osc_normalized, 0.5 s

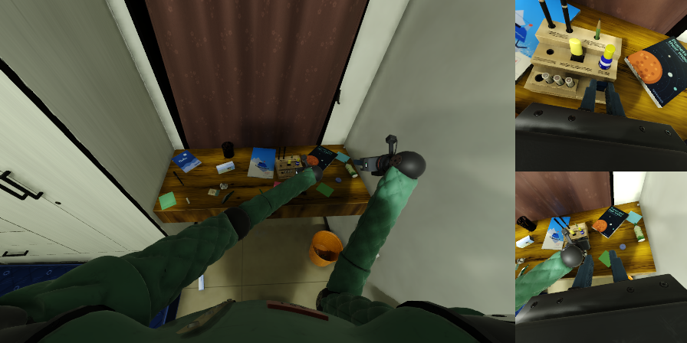R 666 -437 358, 73 10 -68, 14 -99 0, 29. L 890 -273 59, 74 10 -67, 13 -99 0, 17. Base. Camera 141 -6 912, 65 0 -76, -1 -100 0

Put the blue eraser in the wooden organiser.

[0.000, 0.000, 0.000, 0.000, 0.000, 0.000, 0.47, -0.003, 0.010, -0.016, -0.012, 0.016, 0.014, 1.00, 0.000, 0.000, 0.000]
